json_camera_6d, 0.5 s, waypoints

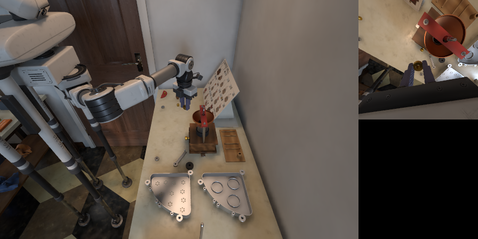R 30 -66 868, 4 74 67, 73 43 -53, 22. Base. Camera 786, -5 -74 -67
{"arm": {"position": [0.030, -0.066, 0.868], "rotation": [0.680, -0.514, 0.522, 0.732, 0.434, -0.526], "gripper": 0.022}, "base": [0.000, 0.000, 0.000]}

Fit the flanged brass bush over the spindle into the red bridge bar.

{"arm": {"position": [0.096, -0.077, 0.816], "rotation": [0.857, -0.372, 0.356, 0.513, 0.559, -0.651], "gripper": 0.001}, "base": [0.000, 0.000, 0.000]}
